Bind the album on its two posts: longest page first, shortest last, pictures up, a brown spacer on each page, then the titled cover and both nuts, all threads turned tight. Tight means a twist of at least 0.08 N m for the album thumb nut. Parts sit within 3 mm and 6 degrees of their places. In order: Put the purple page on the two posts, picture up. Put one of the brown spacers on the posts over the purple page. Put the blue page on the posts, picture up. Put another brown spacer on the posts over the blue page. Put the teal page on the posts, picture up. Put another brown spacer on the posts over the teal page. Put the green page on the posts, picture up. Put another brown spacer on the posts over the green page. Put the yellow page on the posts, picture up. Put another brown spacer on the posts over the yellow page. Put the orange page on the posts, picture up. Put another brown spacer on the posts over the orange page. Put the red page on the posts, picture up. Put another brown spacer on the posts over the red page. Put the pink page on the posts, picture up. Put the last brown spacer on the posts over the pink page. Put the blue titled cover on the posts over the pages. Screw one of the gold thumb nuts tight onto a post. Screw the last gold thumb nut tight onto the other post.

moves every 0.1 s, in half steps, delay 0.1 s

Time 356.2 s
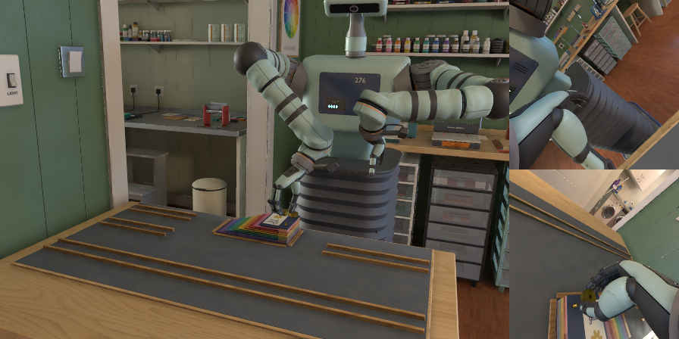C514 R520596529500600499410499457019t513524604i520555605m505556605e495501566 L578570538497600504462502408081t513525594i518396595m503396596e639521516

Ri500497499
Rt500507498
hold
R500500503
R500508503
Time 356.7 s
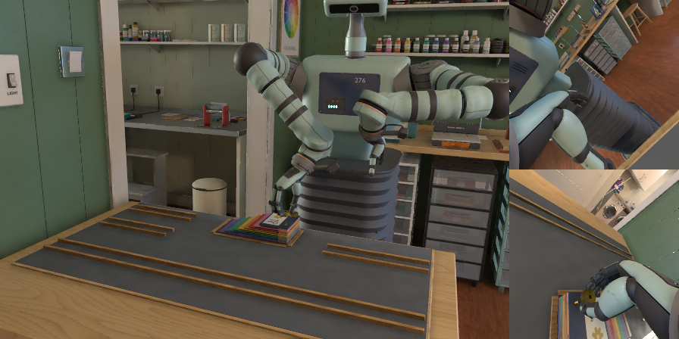C514 R520596529500600500410500456019t512524604i520555605m505556605e495501566 L578570538497600504462502408081t513525594i518396595m503396596e639520516

R500512503
R500512503
R500510503
R500506503
R501504502
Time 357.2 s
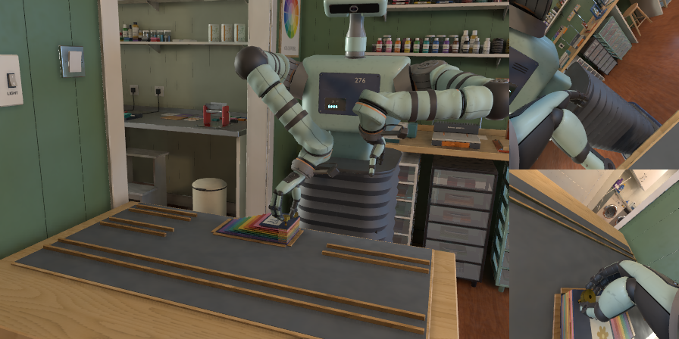C514 R520600529500600500410500456019t512524604i520555605m505556605e496503565 L578570538497600504462502408081t513525594i518396595m503396596e639520516

R501504502
R500504503
R500502503
R500502503
R500502503
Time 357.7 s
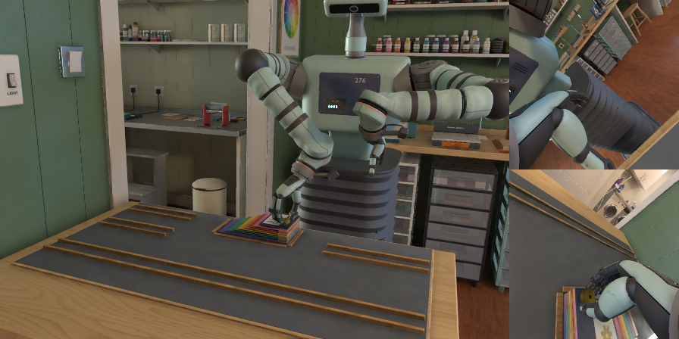C514 R520602529500600500410500456019t512524604i520555605m505556605e496505565 L578570538497600504462502408081t513525594i518396595m503396596e639520516

Rt501508498m500495498
Rt501509498
Rt501510498i499496500m500494498
Rt501511497i499495499
hold
R498500501500502500500
R498500501500506500500
R497498502500530500500
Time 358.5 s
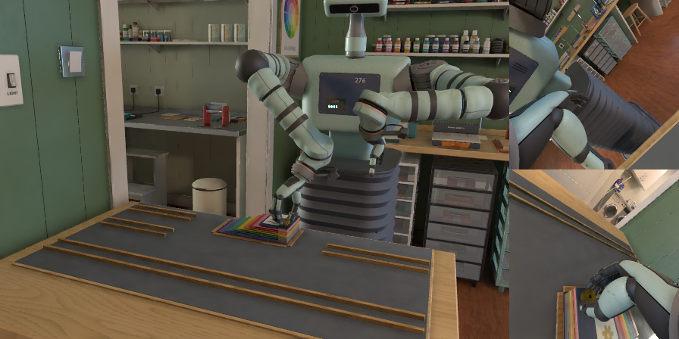C514 R520602529500600500410500457018t513524604i520555605m506556605e496505565 L578570538497600504462502408081t513525594i518396595m503396596e639520516

R497498502500566500500
R498500501500592500500
R498500501500600500500
R500498503500600500500e515548496
R500498503498598501500
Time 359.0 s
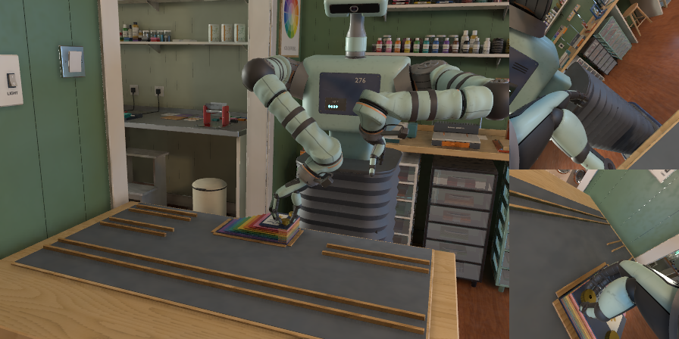C514 R520602529500600500404500528018t512524604i520554605m506556605e501514563 L578570538497600504462502408081t513525594i518396595m503396596e639520516

R498500504498600501500
R500498503499600498500
R500498503499600498500
R498500504500598500500
R499500506500598500500
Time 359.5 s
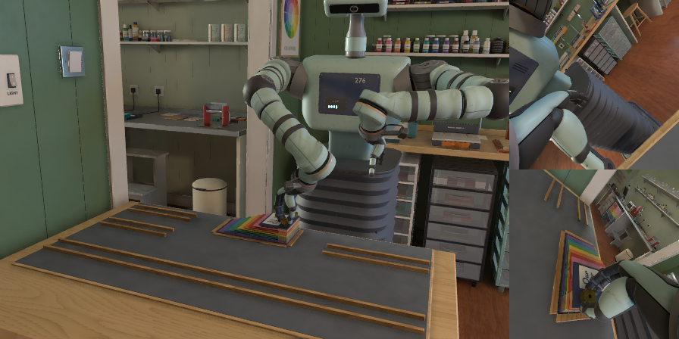C514 R520602529500600500467500594018t512524604i520555605m506556605e500525564 L578570538497600504462502408081t513525594i518396595m503396596e639520516

R501500504498600501500
R501500504497600500500
R499500506499598498500
R498500504499598498500e429546549
R500500503499600498500
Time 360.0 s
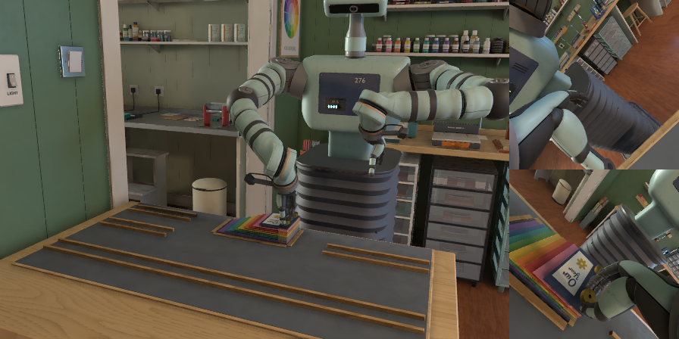C514 R520602529500600500548500588018t512524604i520554605m506555605e488531570 L578570538497600504462502408081t513525594i518396595m503396596e639520516

R500498503499578498500
R500498503500538500500
hold
Rt504511497i499497499
hold
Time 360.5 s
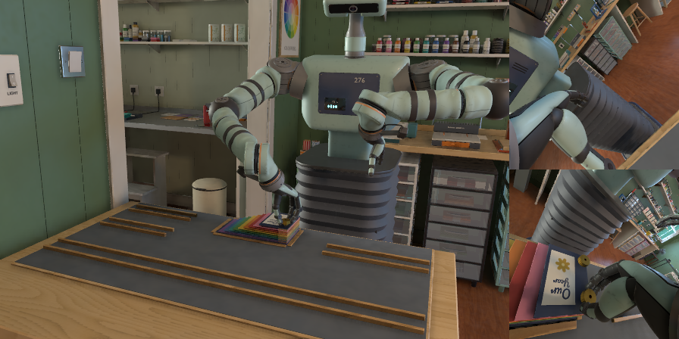C514 R520602529500600501587500549018t511524604i520554605m506555605e476539580 L578570538497600504462502408081t513525594i518396595m503396596e639520516

R502500503497498500500t501506499i499498500m500497499
R502500503497494500500t499500500i500499500m500500501
R501500504500470500500t498499500i500501500m500501500
R500500503500432500500t499499500i500502500m500502500
R503498500500408500500t499498500i500503500m500502500
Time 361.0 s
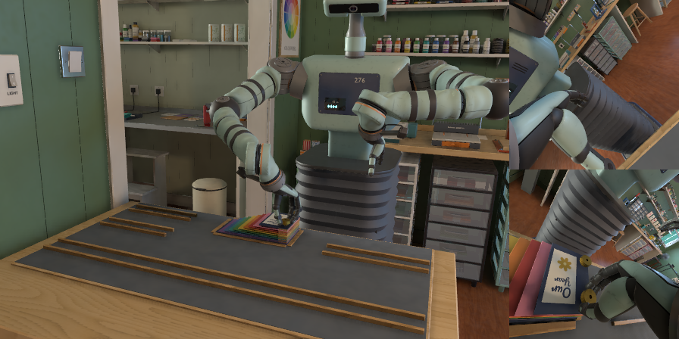C514 R519603530500600500577500564021t512522604i520555605m506556605e482536575 L578570538497600504462502408081t513525594i518396595m503396596e639520516

R503496500501402502500t499498500i500503500m500503500
R501494502500400503500t500498500
R500494503498398501500t500498500
R500494503500398500500t501498500i500501500m500501500
R500496503501398502500t501499500i500501500
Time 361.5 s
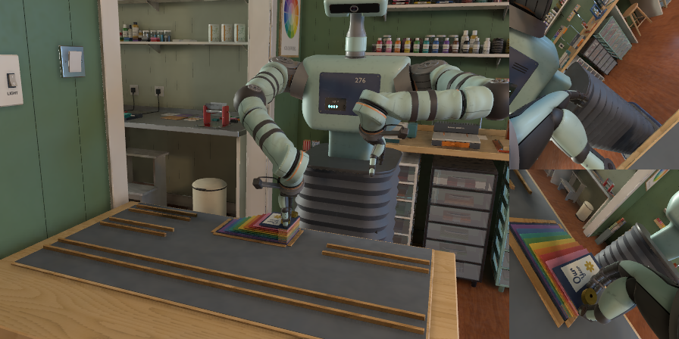C514 R520603529500600500505500600026t511520604i520558605m506559605e496528566 L578570538497600504462502408081t513525594i518396595m503396596e639520516

R500496503500400503500i500501500
R500496503498400501500
R500496503500402500500i500501500
R500496503500402500500e496468498
R500496503500402500500
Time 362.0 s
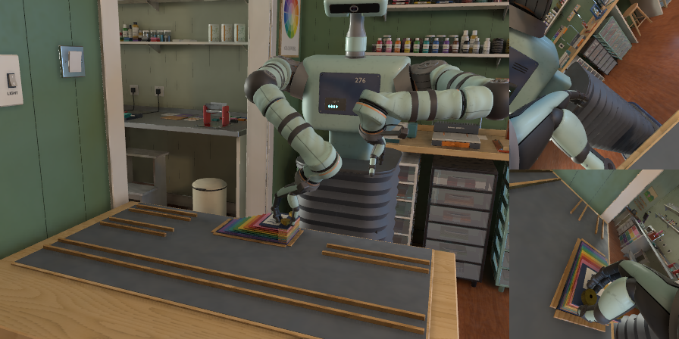C514 R520602529500600500415500553028t512519604i520560605m506560605e502516563 L578570538497600504462502408081t513525594i518396595m503396596e639520516

R500498503500402500500
R500498503500402500500
R500498503500402500500
R500496503500424500500e474478509
R500496503500464500500
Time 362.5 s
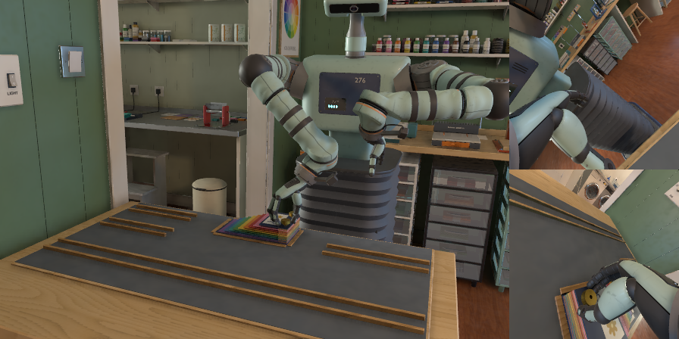C514 R520603529500600500407500464029t512519604i520560605m506560605e497506565 L578570538497600504462502408081t513525594i518396595m503396596e639520516

hold
hold
hold
hold
R500496503500502500500t501503500i500498500m500497500
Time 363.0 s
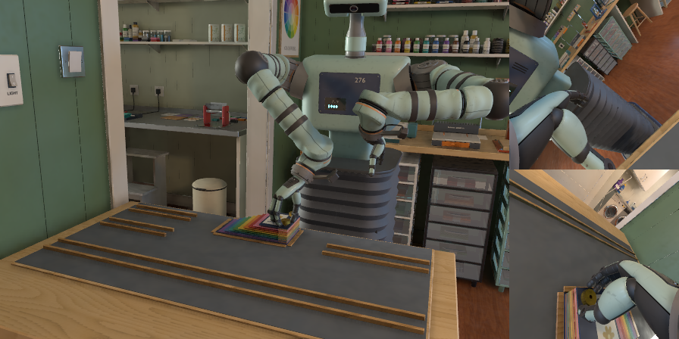C514 R520603529500600500410500456029t512519604i520560605m506560605e496506565 L578570538497600504462502408081t513525594i518396595m503396596e639520516

R500496503500504500500t501505500i500496500m500495500
R500498503500508500500i500496500m500495500
R500498503500518500500t500504500i500496500m500495500
R498498501500550500500t500499500i500496500m500499500
R498498501498582501500t500500499i500499500m500499499
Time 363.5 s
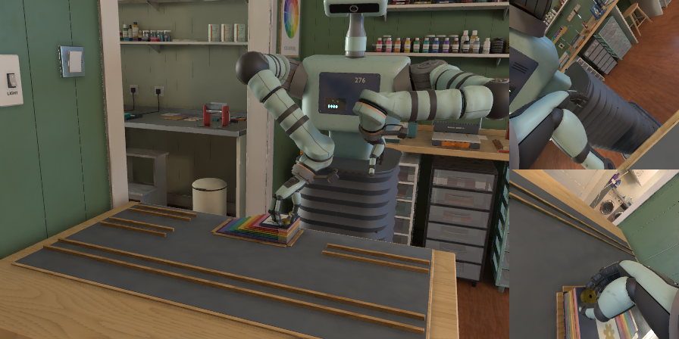C514 R520602530500600500407500463021t513522605i520556605m506556606e497507565 L578570538497600504462502408081t513525594i518396595m503396596e639520516

R501498502497596500500t501506499i499499500m500498499
R501498502499598498500t502511497i499498499m499496498
R500496503500598500500t502512497i499497499m499494498
R498496504500598500500i500496499m499493498
R500498503500598500500t501510498
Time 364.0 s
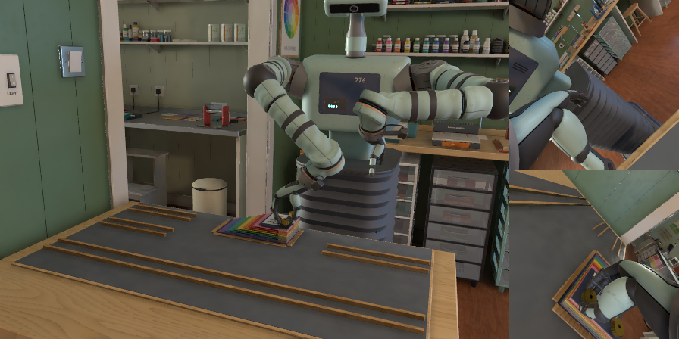C514 R520603529500600500417500556019t513524604i520555605m505555605e502518563 L578570538497600504462502408081t513525594i518396595m503396596e639520516

R500498503500598500500
R498496504497596500500i499496499e482544509
R498498504497596500500
R498498504499598498500t500508498m500495498
R500498503500598500500t500506498i499497499
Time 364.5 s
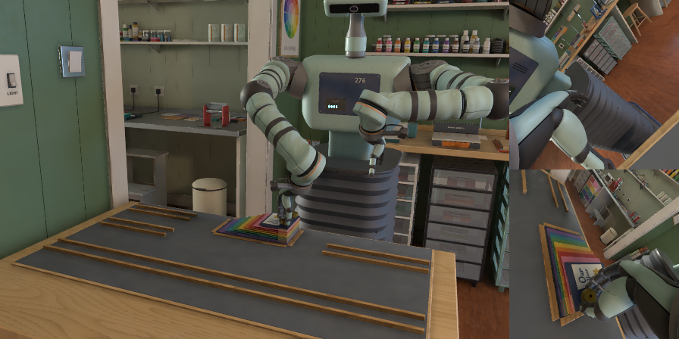C514 R520603529500600500486500599018t513524604i520555605m505555605e499526565 L578570538497600504462502408081t513525594i518396595m503396596e639520516

R501498504500598500500
R501498504499598498500t500507498
R500498503499598498500
R500498503500592500500
R500496503500556500500
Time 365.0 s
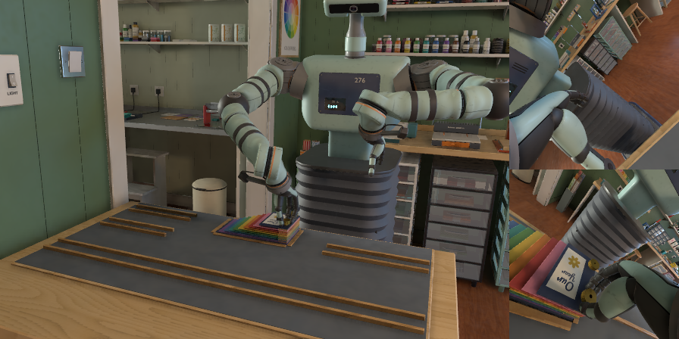C514 R520603529500600500577500563019t513523604i520555605m505554605e478538578 L578570538497600504462502408081t513525594i518396595m503396596e639520516

R501496502500520500500t500509498
Rt501509498
hold
R501496502500498500500t501507498
R500498503500494500500t500502500i500499500m500499500
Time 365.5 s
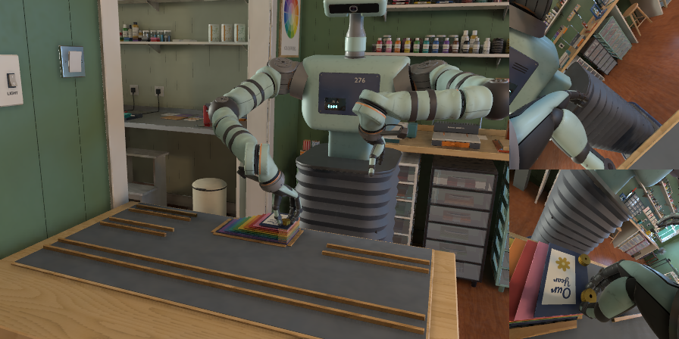C514 R520602529500600500587500549018t513524604i520555605m505555605e476539580 L578570538497600504462502408081t513525594i518396595m503396596e639520516

R500498503500486500500t500499500i500501500m500501500
R501498502500454500500t500498500m500501500
R501498502500418500500t500498500i500502500m500502500
R501496502498402501500t499498500i500503500m500502500
R501494502498400501500t499498500i500503500m500503500
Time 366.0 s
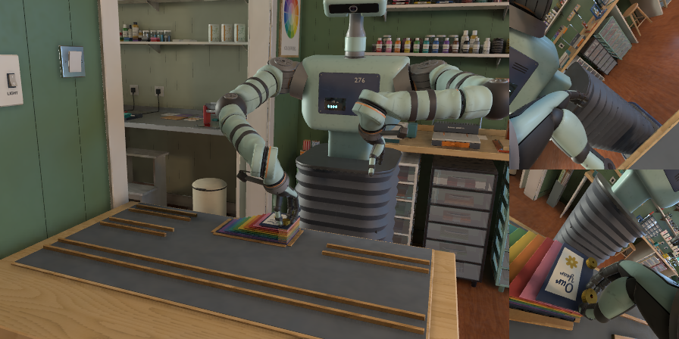C514 R520603529500600500557500582023t513521604i520557605m505557606e488532571 L578570538497600504462502408081t513525594i518396595m503396596e639520516

R502494503501400502500t500498500m500503500
R501496504501400502500
R500496503500400503500i500501500
R500496503500398503500t500499500
R500496503500400500500
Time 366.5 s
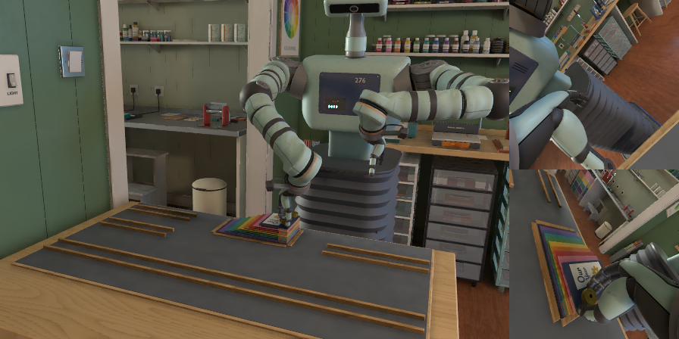C514 R520603529500600500476500597028t512520604i520559605m505560606e500525564 L578570538497600504462502408081t513525594i518396595m503396596e639520516

R498496504500400500500e504470495
R498496504500400500500
R500498503500402500500
R500498503500402500500
R500496503500402500500
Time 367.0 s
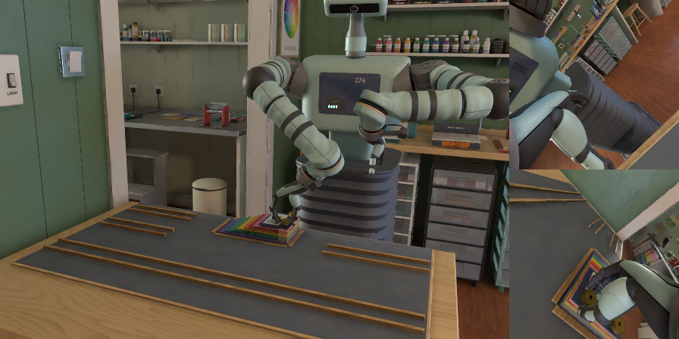C514 R520603529500600500404500527029t512519604i520560605m505560606e500513563 L578570538497600504462502408081t513525594i518396595m503396596e639520516

R500496503500402500500
R500498503500410500500
R501498504500444500500
hold
R498496501500498500500
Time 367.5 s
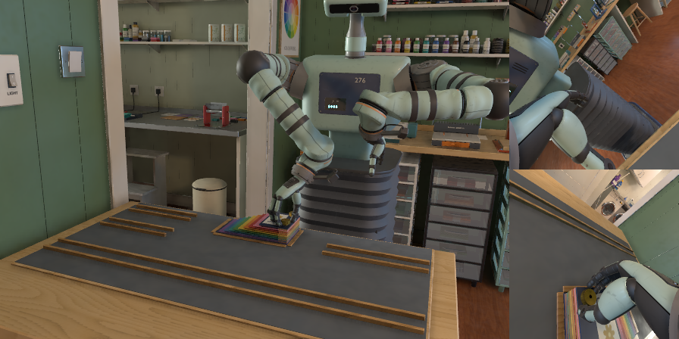C514 R520603530500600500410500456029t512519604i520560605m505560606e497505565 L578570538497600504462502408081t513525594i518396595m503396596e639520516

hold
Rt500503500i500498500m501497500
Rt500505500i500496500m501494500
R500498503500504500500i500496500
R500498503500510500500t500504500i500496500m500494500e497512500
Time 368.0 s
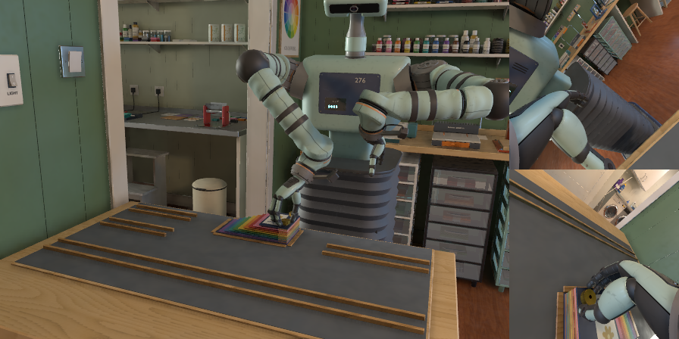C514 R520602529500600500410500456023t512522604i520557605m506556606e497505565 L578570538497600504462502408081t513525594i518396595m503396596e639520516

R500498503500520500500t500499500i500496500
R498498501497550500500t501501500i499500500m499498499
R498498501497582500500t501506498i500499499m499497498
R501498502500596500500t502512497i499497499m500496498
R501498502500598500500t502513497
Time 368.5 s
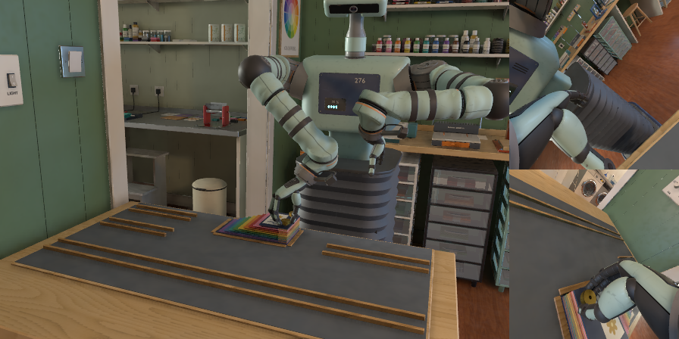C514 R520603529500600500400500502020t512522604i520555605m505554605e500512563 L578570538497600504462502408081t513525594i518396595m503396596e639520516

R500496503500598500500m500495498
R500496503500598500500t501510498i500496499
R500498503500598500500
R500498503497598500500i499495499m500494498
R498496504497596500500
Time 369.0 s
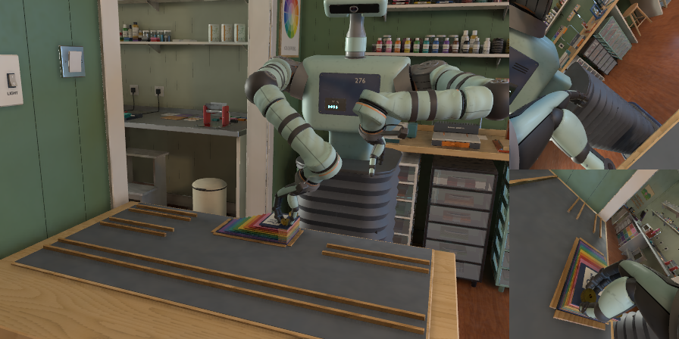C514 R520603529500600500443500582018t512524604i520555605m505555605e502522563 L578570538497600504462502408081t513525594i518396595m503396596e639520516

R498496504500596500500e475542514
R500498503500596500500t501508498i500496499m500495498
R500498503499598498500t501507498i500497499
R500498503499598498500m499496498
R498498504500598500500t501508498i499496499m499495498
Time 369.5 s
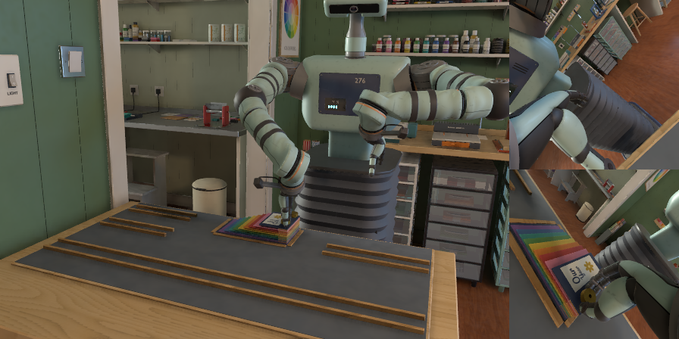C514 R520603529500600500532500595019t513523604i520555605m506554605e490532569 L578570538497600504462502408081t513525594i518396595m503396596e639521516

R498498504498598501500t501507498m500496499
R500498503498592501500t501509498m500495499
R500496503499558498500t501510498i499496499
Rm500494498
hold
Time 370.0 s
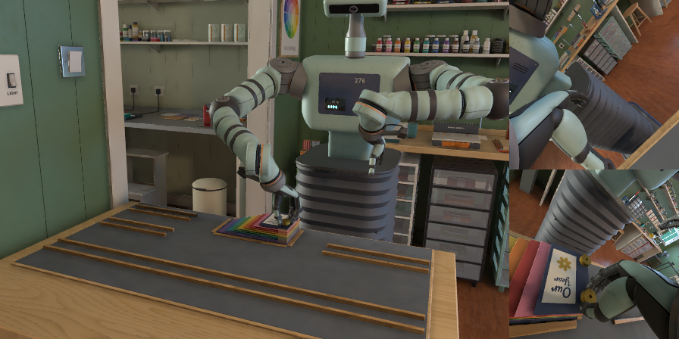C514 R520602529500600500587500550019t512524604i520555605m505555606e476539580 L578570538497600504462502408081t513525594i518396595m503396596e639521516

Rt501506498i500497499m500495498
Rt501505499m500497499
R500498503500496500500t500502500i500499500m500499500
R500498503500486500500t499500500i500501500m500501500
R500498503500452500500t500499500i500502500m500501500
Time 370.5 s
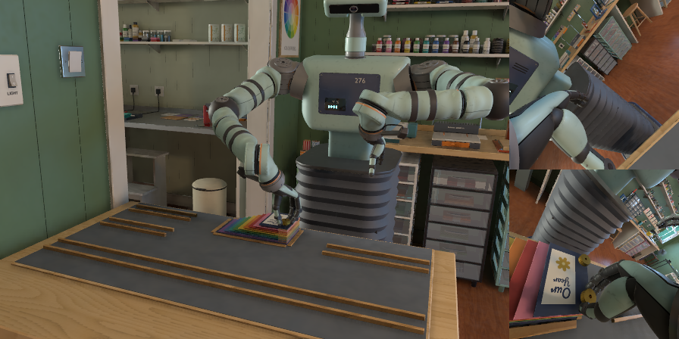C514 R520603529500600500586500551019t512523605i520555605m506555606e476539580 L578570538497600504462502408081t513525594i518396595m503396596e639521516

R501498502500418500500t500498500i500502500m500502500
R501496502498404501500t500498500i500503500m500502500
R501494502500400503500t500496500i500504500m500504500
R502494503500398503500t500497500i500502500m500504500
R501496504500400500500m500503499
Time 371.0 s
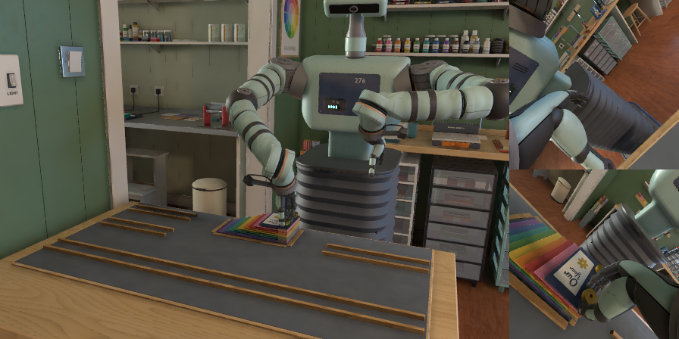C514 R520603529500600500523500597027t512519605i520559605m506559606e495528567 L578570538497600504462502408081t513525594i518396595m503396596e639520516

R500496503501400502500m500501499
R500496503501400502500t501500500
R500496503500400500500i500501500
R500498503500400500500e506470495
R500498503500402500500
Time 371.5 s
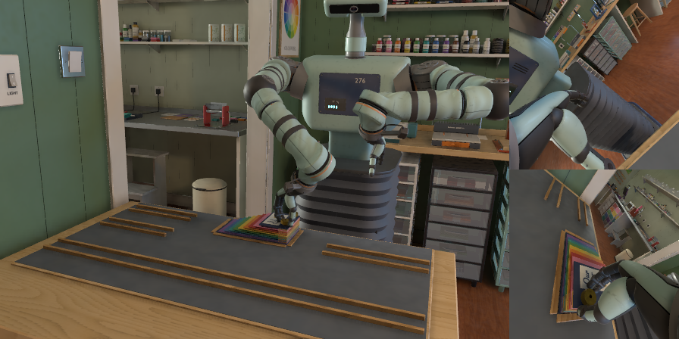C514 R520602529500600500434500575029t513518605i520560605m506561605e502519563 L578570538497600504462502408081t513525594i518396595m503396596e639520516

R500496503500402500500
R500496503500402500500
R500496503500402500500
R500498503500402500500
R500498503500408500500e469474512
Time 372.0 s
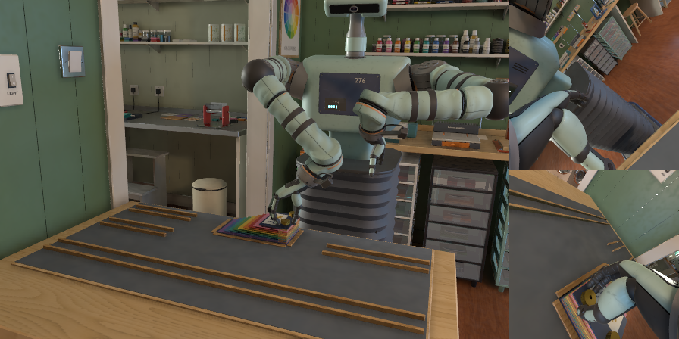C514 R520602529500600500401500490030t513518605i520560605m506561605e499508564 L578570538497600504462502408081t513525594i518396595m503396596e639521516

R501496504500444500500
R498496504500482500500
R498498501
hold
Rt500503500i500498500m500497500
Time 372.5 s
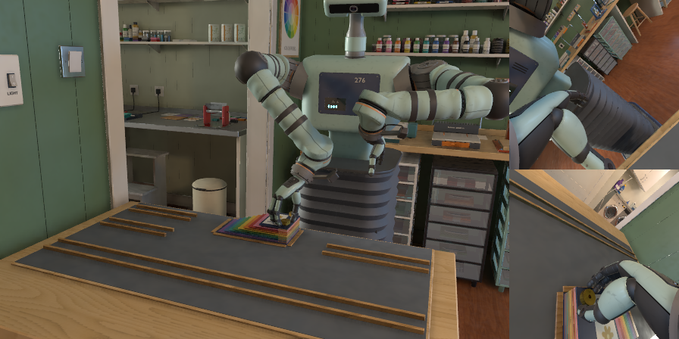C514 R520603529499600500410500456030t513518605i520560605m506561605e496506565 L578570538497600504462502408081t513525594i518396595m503396596e639520516

R500496503499502498500t500506500i500495500m500495500
R500496503499504498500
R500498503500508500500t500505500i500495500m500495500
R500498503500520500500t500499500i500495500m500495500
R498498501500550500500t500504499i500499500m500499500
